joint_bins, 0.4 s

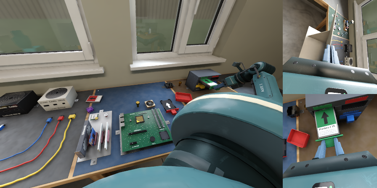R joints -47 50 90 76 -106 85 -34, 143 -782 115, 53 -23 -82, -41 -91 -1, 27. L joints 72 131 -27 111 -70 80 56, 245 545 437, 71 27 -65, 66 -56 50, 2. Torso joints 324. Base. Head -42 38. Camera 94 -57 464, 59 -52 -62, -67 -75 0

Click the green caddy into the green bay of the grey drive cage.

129 126 125 136 124 125 141 3 128 128 128 128 128 128 128 1 128 128 128 128 128 128
